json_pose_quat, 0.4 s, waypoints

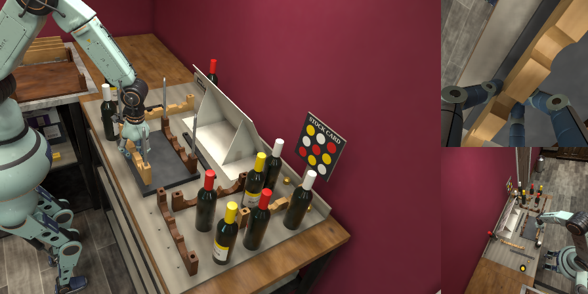R 361 -236 78, -4 0 -100, 100 6 -4, 12, tips 0 -24 146, 1 8 142, -5 8 141. Base. Camera 112 -1079 868, 45 61 -65, 85 -51 11
{"arm": {"position": [0.361, -0.236, 0.078], "rotation": [0.016, -0.687, -0.726, 0.016], "gripper": 0.012, "thumb": [0.000, -0.024, 0.146], "index": [0.001, 0.008, 0.142], "middle": [-0.005, 0.008, 0.141]}, "base": [0.000, 0.000, 0.000]}

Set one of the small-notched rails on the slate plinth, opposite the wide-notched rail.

{"arm": {"position": [0.361, -0.236, 0.055], "rotation": [0.014, -0.687, -0.726, 0.015], "gripper": 0.024, "thumb": [0.000, 0.010, 0.126], "index": [-0.025, -0.014, 0.114], "middle": [0.019, -0.011, 0.118]}}
